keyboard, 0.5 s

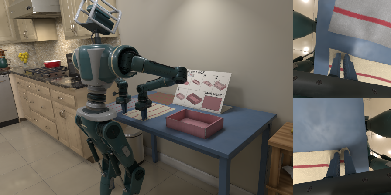R -52 561 1447, 0 100 0, -71 0 -70, 11. L -201 561 1607, 0 100 0, 73 0 69, 9. Base. Camera 1374, -2 28 96, 100 7 0

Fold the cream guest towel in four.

R> d3 w3 x8 L> d3 w3 x8
